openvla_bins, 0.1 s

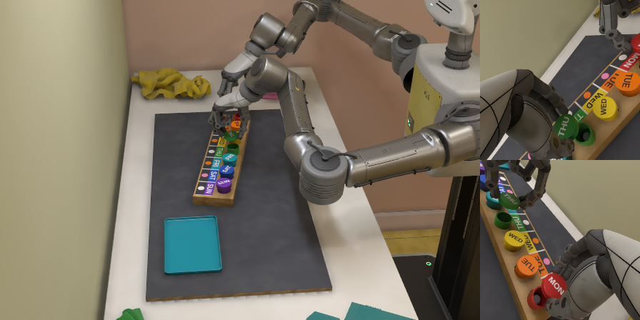R -6 -178 1950, 0 84 54, -88 25 -40, 36, tips 14 24 134, 26 76 136, 7 76 135, -11 45 65. L -26 -77 1792, -1 85 53, 93 20 -30, 35, tips 14 -23 134, 26 -74 136, 7 -74 135, -11 -45 65. Base. Camera 1015, 0 -84 -54

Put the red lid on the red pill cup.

129 128 128 128 128 128 51 128 127 129 128 128 128 128 128 128 128 128 128 129 128 129 129 129 127 51 128 128 128 128 128 128 128 128 128 128 128 128 128 128 128
